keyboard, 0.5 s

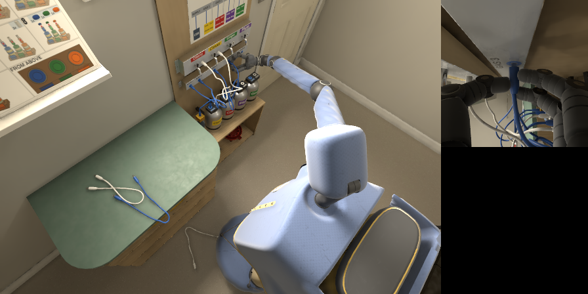R 124 1051 1233, -98 -1 -19, 0 100 -8, 7, tips 0 -17 158, 15 13 161, -15 12 161. Base. Camera 1950, 4 88 48, 100 -5 0

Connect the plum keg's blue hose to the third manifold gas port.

> a7 w7 x7
